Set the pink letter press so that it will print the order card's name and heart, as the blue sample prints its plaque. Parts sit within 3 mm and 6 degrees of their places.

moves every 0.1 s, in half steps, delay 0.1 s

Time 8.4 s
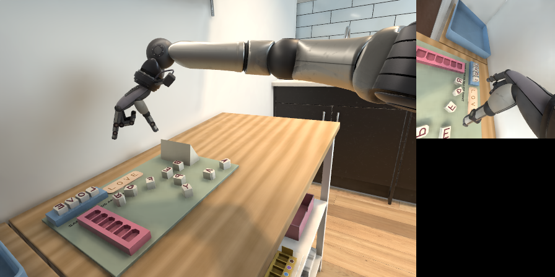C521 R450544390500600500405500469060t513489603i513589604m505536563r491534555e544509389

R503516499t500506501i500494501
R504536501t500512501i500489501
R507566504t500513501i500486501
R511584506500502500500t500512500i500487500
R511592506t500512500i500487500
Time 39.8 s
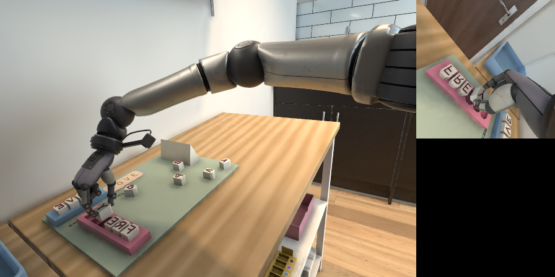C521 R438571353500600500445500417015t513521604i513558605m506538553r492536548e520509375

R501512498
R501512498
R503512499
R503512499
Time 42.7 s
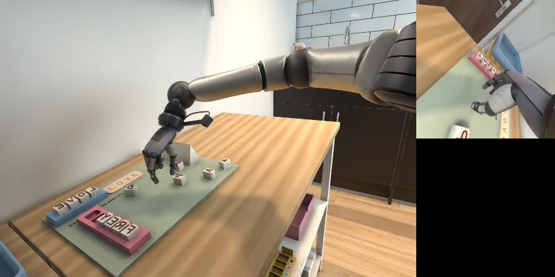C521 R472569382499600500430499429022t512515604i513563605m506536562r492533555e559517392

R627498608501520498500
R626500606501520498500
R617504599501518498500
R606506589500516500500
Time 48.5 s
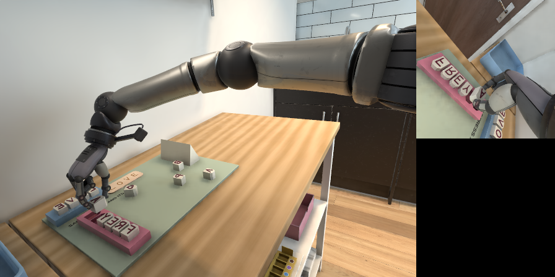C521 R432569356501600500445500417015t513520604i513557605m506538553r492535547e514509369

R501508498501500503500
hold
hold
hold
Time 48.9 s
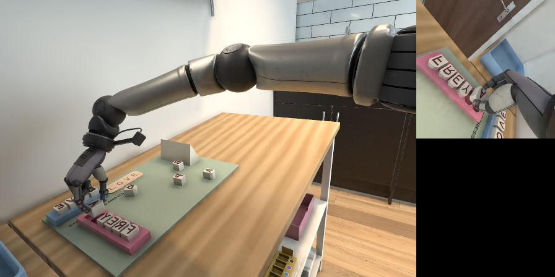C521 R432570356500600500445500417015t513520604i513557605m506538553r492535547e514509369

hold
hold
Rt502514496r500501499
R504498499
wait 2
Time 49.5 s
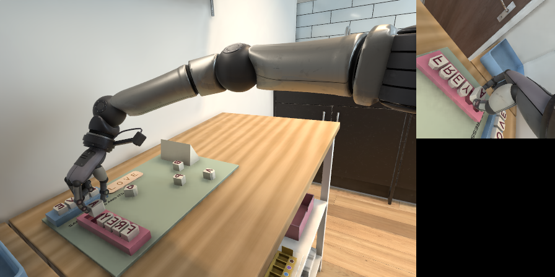C521 R432570356500600500445500417015t513520604i513558605m506538553r492536547e514509370

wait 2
R503500499
R503504499
R503508499
R501510498
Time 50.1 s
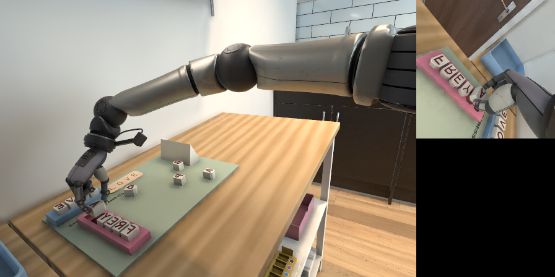C521 R432571356500600500445500417015t513520604i513558605m506538553r492536546e514510370

R501512498
R501512498
R503512499
R503512497
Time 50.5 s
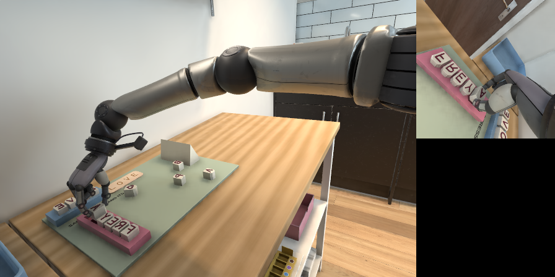C521 R432574356500600500445500417015t513520604i513558605m506538553r492536546e514511369

R503512497
R503512499
R503512499
R503514499
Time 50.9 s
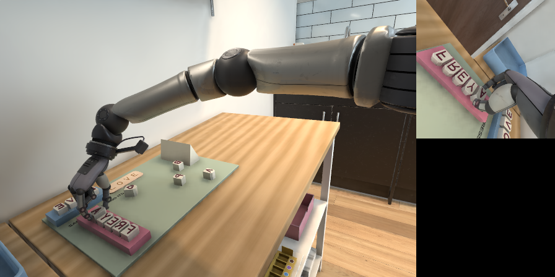C521 R432576356500600500445500417014t513521604i513558605m506538553r492536546e514512369

R503510499
hold
hold
hold
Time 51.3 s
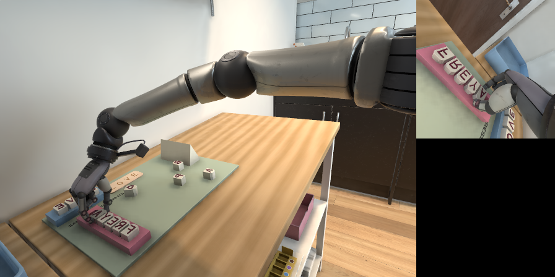C521 R432577356500600500445500417014t513521604i513558605m506538553r492536546e513512368

R503498499t501507499i501493499
R503494499t501500500i500499500
R503490499t500498500i500501500
R503484499t500497500i500503500
R503472499t500497500i500503500
R502464501500502500500
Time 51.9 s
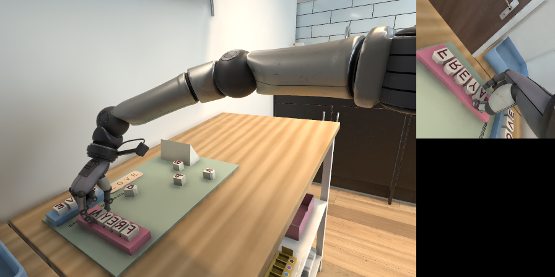C521 R432576356500600500445500417019t513518604i513561606m506538553r492536546e514511369

R505466510501514503500t500498500i500502500m500499503r500499502
R511472525504530506500m500500505r500498505
R519480544510552509500m500500505r500498506e566478561
R527486561513572511500m500500505r500498505
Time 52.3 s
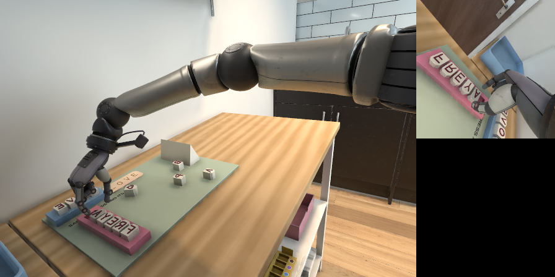C521 R433571359498600502437500422021t513516604i513563606m506537556r492535550e519507374

R529490572515586511500t500499500m500500504r500499504
R530492575517592512500m500499504r500500503
R527496572517590512500
R525498567516584509500
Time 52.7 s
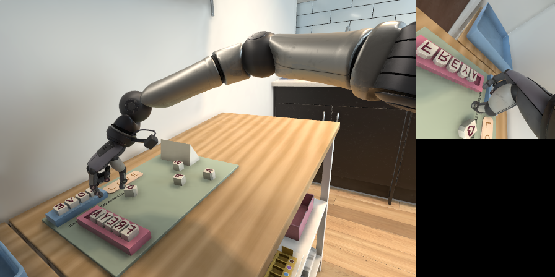C521 R438570371496599513408502460022t513515604i513563606m506537561r492534555e532504383

R518502556515570507500e524498512
R513506544511556504500
R508512528508534502500
R505514512504518501500
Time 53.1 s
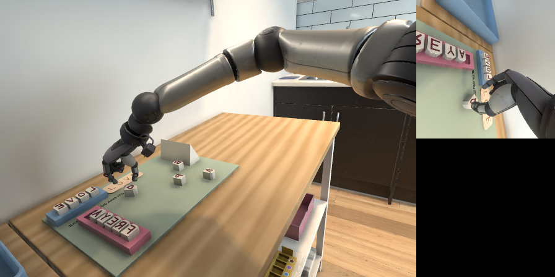C521 R441571381499598521400500497022t513515604i513563606m506536562r492534555e534503384

R503512503
R502508501
hold
hold
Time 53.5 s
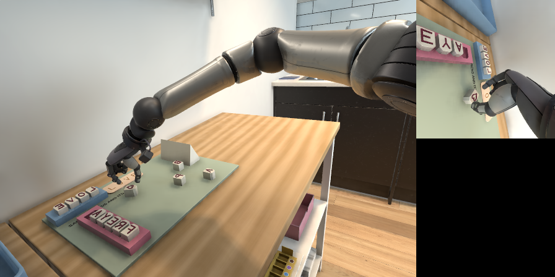C521 R441573382500597522400500502022t513515604i513563606m506536562r492534555e534504384

hold
R500510500
R499522502
R501530504
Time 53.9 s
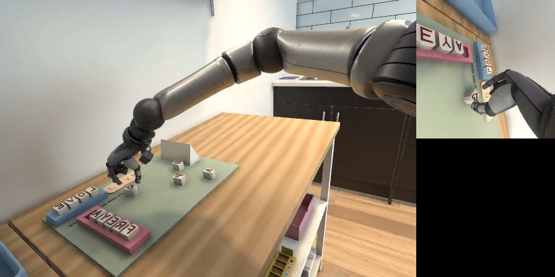C521 R441574382500597522400500502022t513515604i513563606m506536562r492534555e533504384

R502530507t500504501i500495500
R501522504t500505501i500494500
R501516503t500505500i500494500
Ri500498500
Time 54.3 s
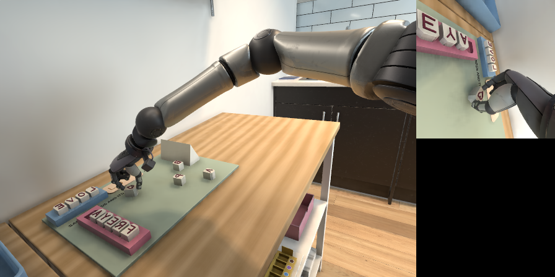C521 R441579383500597522400500502016t513518605i513559606m506536562r492534555e532504383

Rt500506498i500494498
R502502501t501511497i501489497m500500498r500500498
Rt501515497i502485496m500500497
Rt501514497r500500497
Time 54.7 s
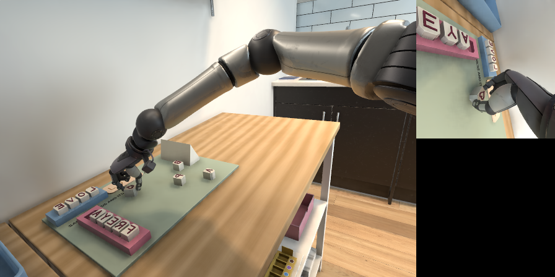C521 R441579384500597522400500502014t513520604i513557605m506536560r492534554e531504383

Rm500500497
R501494498m500500497r500500498
R501482498r500500498
R501468496m500500497r500500498
R501454496
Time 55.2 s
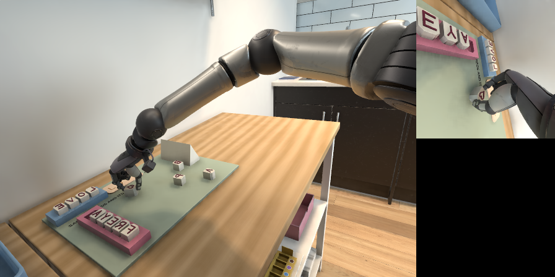C521 R441578384500597522400500502014t513520604i513557605m506536557r492534551e532504383

R497452491500492500500m500500497r500500498
R492462480500480500500
R482474465500460500500
R473484447500438500500m500501499r500501498
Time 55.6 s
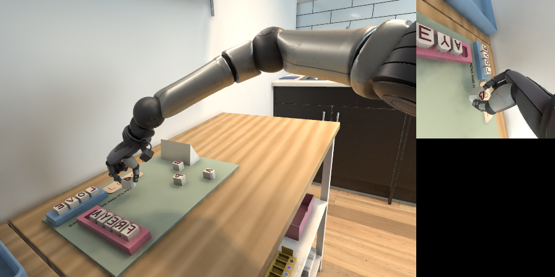C521 R440571382499598522400500496014t513520604i513557605m506536554r492534549e533503384

R465488432500420500500
R458490421502406501500
R456490421501404503500
R458488423499408502500m500501500r500501500
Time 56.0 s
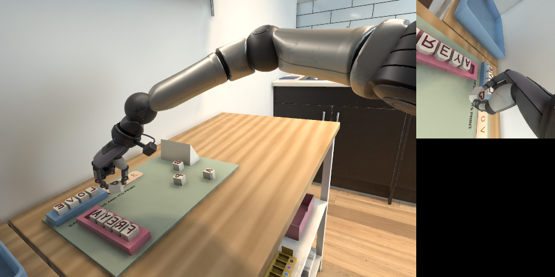C521 R434570371490597520411501454015t513520604i513557605m506537553r492535547e527503380

R465488434499420502500
R474492445499436502500
R483500461499456502500
R492508479
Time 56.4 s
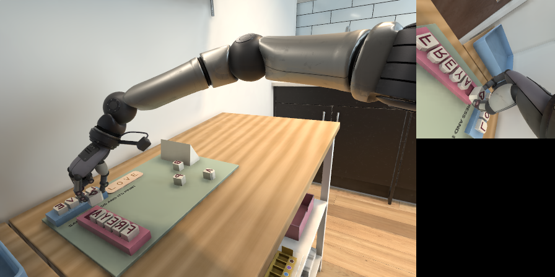C521 R428568361482597514439500421015t513520604i513557605m506538553r492536547e518507373

R499510491
R501508498
hold
hold
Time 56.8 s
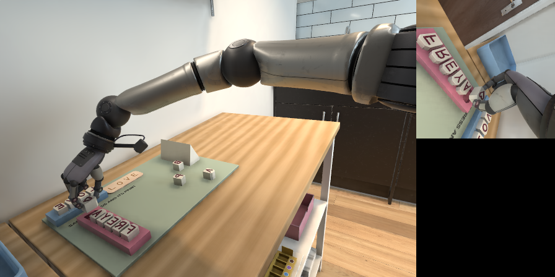C521 R427570359481597513445500417015t513520604i513557605m506538553r492536547e517508372

hold
hold
R503502499
R501506498
R501512498
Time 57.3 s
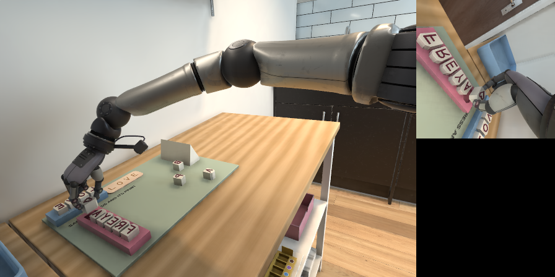C521 R427571359481597513445500417015t513520604i513557605m506538553r492536547e517508372

R501512498
R502514501
R502512501
R503512499
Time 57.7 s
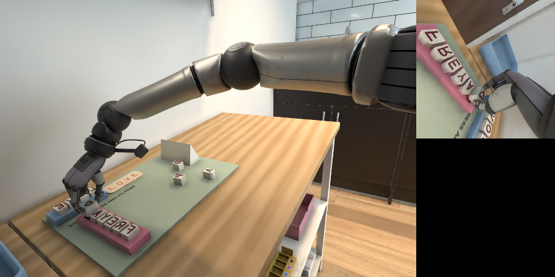C521 R427573360481597513445500417015t513520604i513557605m506538553r492536547e516509372

R503512499
R503512497
R503512499
R501512498
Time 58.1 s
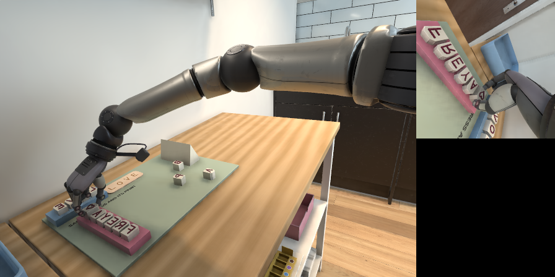C521 R427576360481597512445500417015t513520604i513557605m506538553r492536547e516510371

R501512498
hold
hold
hold
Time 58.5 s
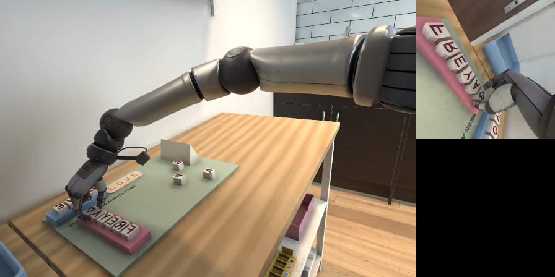C521 R427577360481597513445500417015t513520604i513557605m506538553r492536547e516511371

R503498499t501511497i501489497
R503494499t500504499i500496499
R503490499t500499500i500501500
R501484498t500498500i500502500
R501474498t500497500i500503500
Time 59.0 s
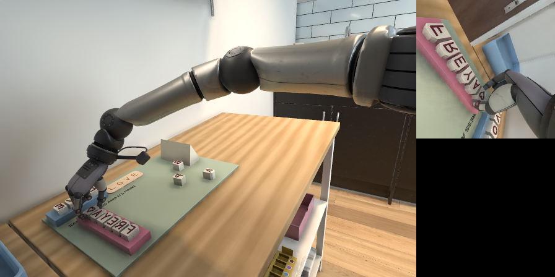C521 R427576360481597513445500417017t512518604i513559605m506538553r492536547e516510371

R503460497t500496500i500504500
R508440496t500497500e516482516
R518422491t500497500i500504500m500499504r500499504
R539410483t500493500i500508500m500500505r500498505
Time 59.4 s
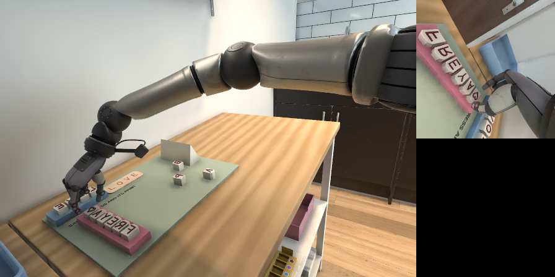C521 R427570359481597513445500417023t512515604i513563605m506538553r492536547e518507373

R562410472m500500505r500498506
R586420463m500500505r500499504
R596432457r500500503
R596448457m500499503
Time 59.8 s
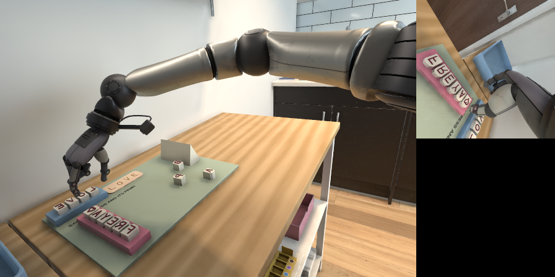C521 R437556355481597513445500417032t512509604i512570605m506537560r492534554e530503382

R584464460
R562478470r500500501
R543486478
hold
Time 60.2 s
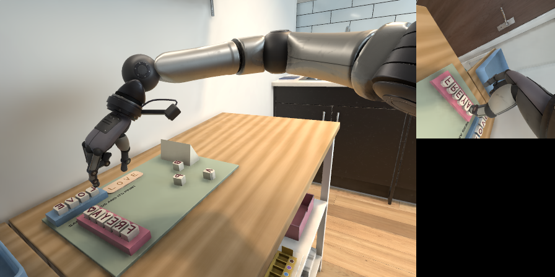C521 R450550349481597513445500417032t512508604i513570605m506537562r492534555e540506387

R511496493
hold
hold
hold
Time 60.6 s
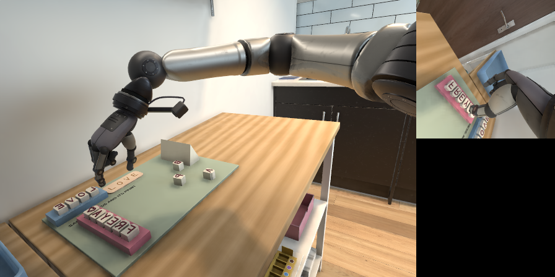C521 R452550348481597513445500417032t512508604i513570605m506537562r492534556e541506387

hold
hold
R501500498
hold
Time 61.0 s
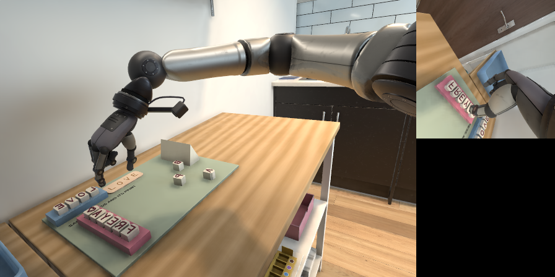C521 R452550348481597513445500417032t512508604i513570605m506537562r492534556e541506387

hold
hold
hold
hold
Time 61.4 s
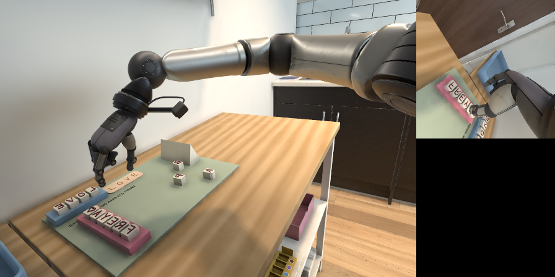C521 R452550348481597513445500417032t512508604i513570605m506537562r492534556e541506387

done
